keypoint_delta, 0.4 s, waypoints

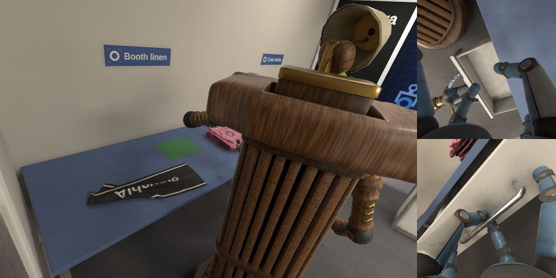R 621 999 1226, -67 17 72, 11 98 -13, 0, tips 0 -7 178, 116 0 177, 1 3 178, -116 0 177. L 382 764 1226, 0 100 0, -91 0 42, 46, tips 0 33 179, 146 0 157, 0 -33 178, -146 0 157. Base. Camera 1703, 7 47 88, 99 -14 0

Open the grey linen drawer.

R576500420500500499500500499t500530476i500500500m499458462r499500500 L500500500497500501505500498t500501500i500500501m500499501r500500500 B500500500
